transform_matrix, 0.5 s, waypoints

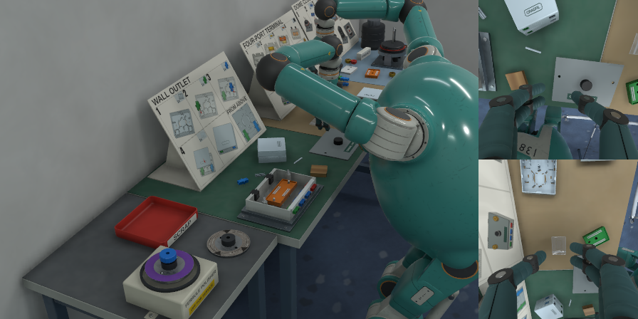R 417 -370 149, 0 0 -100, -100 4 0, 36, tips 0 -27 145, 12 26 147, -12 26 146. L 325 -115 115, 1 2 -100, 0 -100 -2, 40, tips 0 29 146, 12 -28 147, -12 -28 147. Base. Camera -175 1494 955, 39 -78 -50, -91 -42 -5
right matrix: -0.039 -0.999 -0.001 0.417 -0.999 0.039 0.003 -0.370 -0.003 0.001 -1.000 0.149; gripper: 0.036; thumb: 0.000 -0.027 0.145; index: 0.012 0.026 0.147; middle: -0.012 0.026 0.146
left matrix: 1.000 0.000 0.012 0.325 0.000 -1.000 0.019 -0.115 0.012 -0.019 -1.000 0.115; gripper: 0.040; thumb: 0.000 0.029 0.146; index: 0.012 -0.028 0.147; middle: -0.012 -0.028 0.147
base: 0.000 0.000 0.000

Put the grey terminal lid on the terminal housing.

right matrix: -0.037 -0.999 -0.001 0.428 -0.999 0.037 0.009 -0.424 -0.009 0.002 -1.000 0.153; gripper: 0.037
left matrix: 1.000 0.000 -0.001 0.312 0.000 -1.000 0.000 -0.188 -0.001 0.000 -1.000 0.072; gripper: 0.039; index: 0.012 -0.027 0.147; middle: -0.012 -0.027 0.147
